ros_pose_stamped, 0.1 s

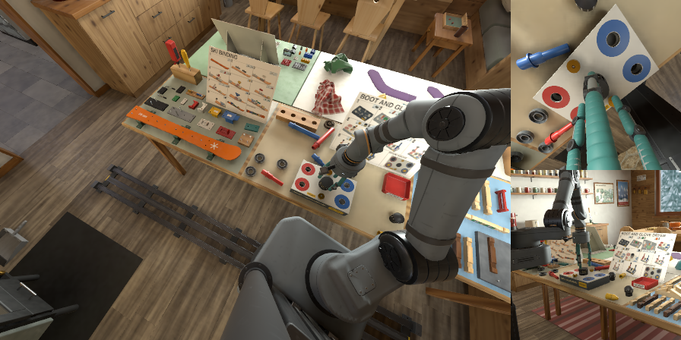R 421 115 110, 0 0 -100, 13 -99 0, 65. Base. Camera -10 205 826, 35 25 -90, 58 -81 0
pose: {position: {x: 0.4213, y: 0.1150, z: 0.1097}, orientation: {x: -0.998, y: -0.066, z: -0.002, w: 0.002}}
gripper: {position: 0.0649}
base: {forward: 0.0000, left: 0.0000, turn_left: 0.000}

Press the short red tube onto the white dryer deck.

pose: {position: {x: 0.4154, y: 0.1267, z: 0.1396}, orientation: {x: -0.994, y: -0.110, z: 0.000, w: 0.001}}
gripper: {position: 0.0539}
base: {forward: 0.0000, left: -0.0001, turn_left: 0.000}
